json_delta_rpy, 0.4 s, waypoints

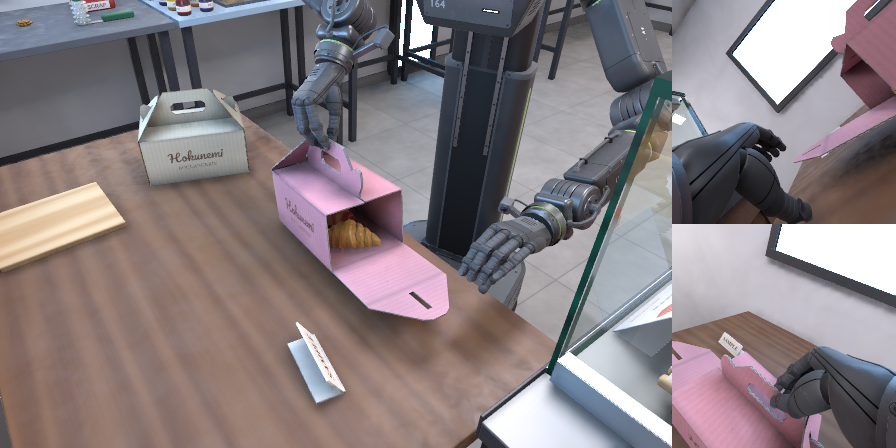R 633 -3 172, 17 32 -93, 95 -29 7, 0, tips 14 33 105, 19 45 106, 4 43 104, -10 40 102, -23 42 92. L 680 272 64, 74 -20 -65, -62 17 -76, 67, tips 13 1 104, 17 -79 105, 3 -79 105, -10 -79 103, -23 -80 90. Base. Camera 1209 402 539, -66 -45 -60, -56 83 -1

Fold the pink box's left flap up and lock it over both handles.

{"right": {"position": {"x": -1.4, "y": -0.6, "z": 0.7}, "rotation": {"roll": 0.0, "pitch": 0.1, "yaw": -1.1}, "thumb": {"thumb_x": 1.3, "thumb_y": 23.5, "thumb_z": -10.7}, "index": {"index_x": -2.6, "index_y": -15.7, "index_z": -7.5}, "middle": {"middle_x": 0.2, "middle_y": -2.8, "middle_z": -1.3}, "ring": {"ring_x": 0.8, "ring_y": -4.3, "ring_z": -2.2}, "little": {"little_x": -0.1, "little_y": -0.1, "little_z": 0.0}}, "left": {"position": {"x": -0.6, "y": -0.2, "z": 1.0}, "rotation": {"roll": 0.0, "pitch": -0.1, "yaw": 0.0}, "grip": 0.82, "thumb": {"thumb_x": 0.0, "thumb_y": 0.5, "thumb_z": -0.1}, "index": {"index_x": 0.0, "index_y": 0.0, "index_z": -0.4}, "middle": {"middle_x": 0.1, "middle_y": 0.6, "middle_z": 0.1}, "ring": {"ring_x": -0.1, "ring_y": 0.3, "ring_z": -0.3}, "little": {"little_x": 0.0, "little_y": -0.1, "little_z": 0.2}}}
